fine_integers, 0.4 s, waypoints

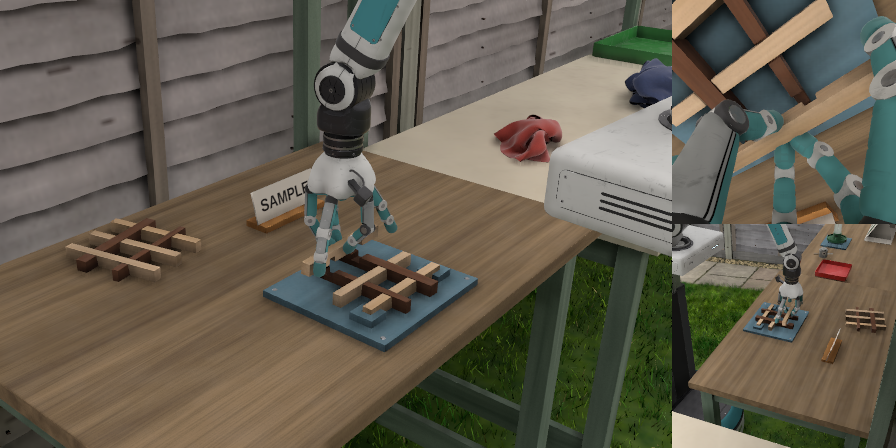R 538 139 929, 0 1 -100, 99 12 0, 12, tips 0 -15 145, 89 -29 145, 7 11 145, -7 11 145, -96 -31 142. Base. Camera -234 963 1489, 62 -66 -42, -72 -69 2
53771,13919,92860,-20791,-23494,-105,1150,0,-1482,14521,8895,-2882,14475,691,1109,14521,-736,1115,14512,-9638,-3126,14217,0,0,0

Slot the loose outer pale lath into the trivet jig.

53874,13019,92103,-21266,-23135,10,6,0,536,13205,8907,-2877,14468,291,-591,13521,-336,-485,13511,-9605,-3112,14238,-2,5,-1
